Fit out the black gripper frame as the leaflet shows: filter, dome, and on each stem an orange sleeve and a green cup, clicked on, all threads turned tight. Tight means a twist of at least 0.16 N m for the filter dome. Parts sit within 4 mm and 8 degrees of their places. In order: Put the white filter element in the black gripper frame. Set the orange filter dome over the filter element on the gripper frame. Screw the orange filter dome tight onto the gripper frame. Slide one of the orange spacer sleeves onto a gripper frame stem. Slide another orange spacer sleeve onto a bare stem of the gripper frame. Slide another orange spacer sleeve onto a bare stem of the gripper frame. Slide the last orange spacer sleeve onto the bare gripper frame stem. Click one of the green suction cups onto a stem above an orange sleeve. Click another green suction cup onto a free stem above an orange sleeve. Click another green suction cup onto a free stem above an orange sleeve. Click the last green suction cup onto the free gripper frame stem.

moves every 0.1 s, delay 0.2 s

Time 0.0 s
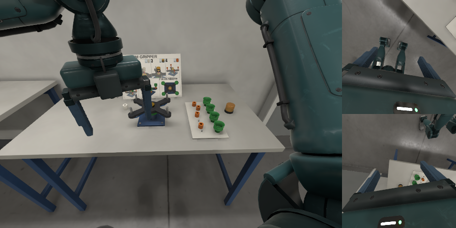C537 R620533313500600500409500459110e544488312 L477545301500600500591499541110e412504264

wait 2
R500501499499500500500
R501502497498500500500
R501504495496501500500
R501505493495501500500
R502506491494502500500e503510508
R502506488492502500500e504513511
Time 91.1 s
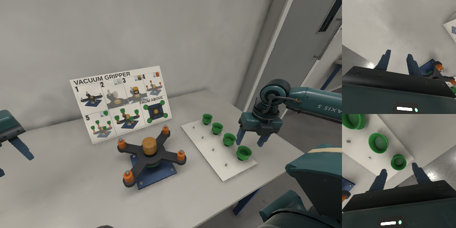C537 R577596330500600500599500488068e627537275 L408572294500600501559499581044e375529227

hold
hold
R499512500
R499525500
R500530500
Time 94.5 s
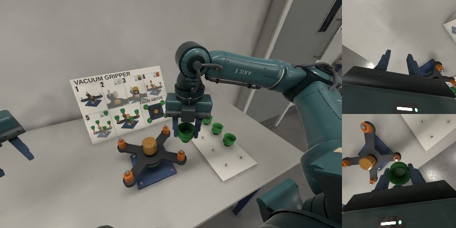C537 R514571318501600500599499488048e586532323 L408572294500600501559499581044e375529227

R500503500
hold
hold
hold
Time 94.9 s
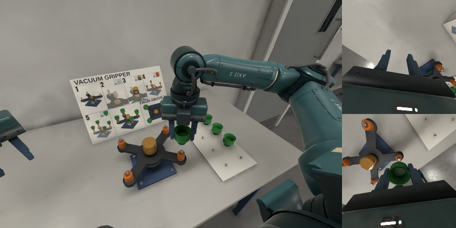C537 R512573318500600500599500488048e585533323 L408572294500600501559499581044e375529227

R501517501
R501532502
R501531501
R501520501
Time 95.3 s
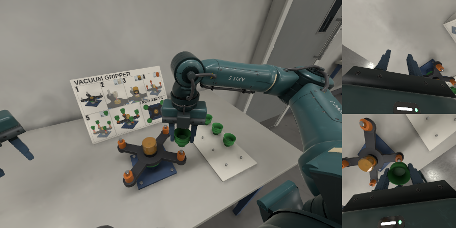C537 R512578318500600500599500488048e585534323 L408572294500600501559499581044e375529227

R500515500
R500515500
R500514500
R500513500
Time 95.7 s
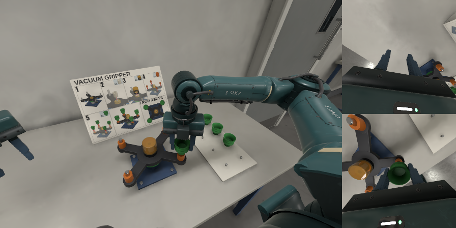C537 R512587318500600500599500488048e586539323 L408572294500600501559499581044e375529227

R500514499
hold
R500507499
R500499499
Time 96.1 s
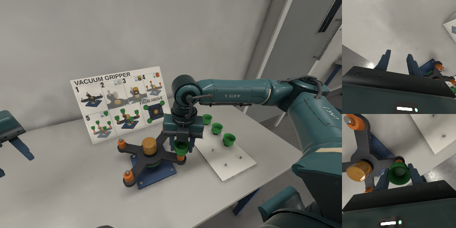C537 R512588319500600501599500488048e586540323 L408572294500600501559499581044e374529228

R500497499
hold
hold
hold
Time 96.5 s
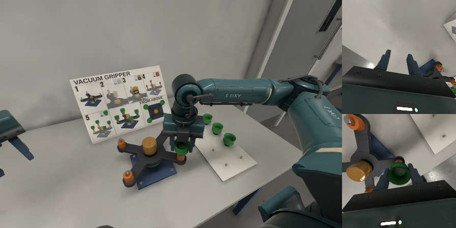C537 R512588318500600501599500488048e587540323 L408572294500600500559500581044e375529227

R500498499499500500520
hold
R500497499
R500495499
R500487499
R501480500
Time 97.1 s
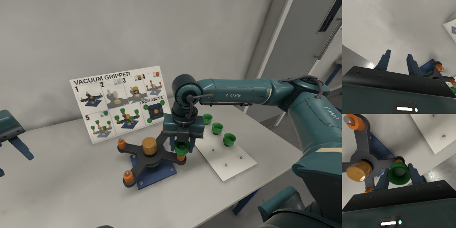C537 R512588318500600500599500488049e587540323 L408572294500600500559500581044e375529227

R503472502
R507465505500500499500
R520465512e517484491
R534472519
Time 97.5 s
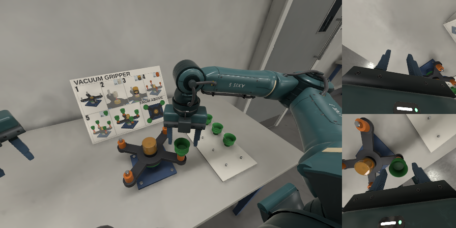C537 R513578319499600500599501488068e587537323 L408572294500600501559499581044e375529227

R544484524
R547494525
R547502526
R546508526
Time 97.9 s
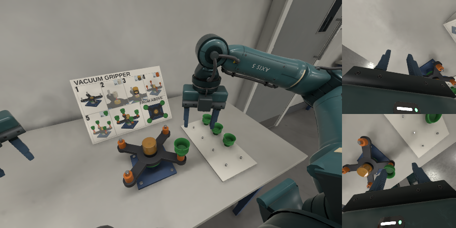C537 R528568327500600500599500488068e597533317 L408572294500600501559499581044e375529227

R546514525
R545518525
R543523524
R540528522
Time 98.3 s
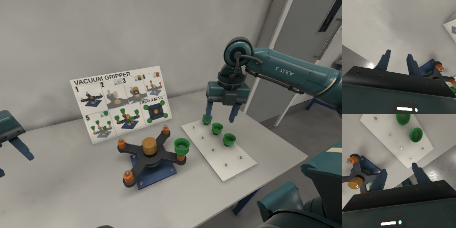C537 R548572337500600500599500488068e610536305 L408572294500600501559499581044e375529227

R536534520
R531538517
R522538512500501500500
R512534507
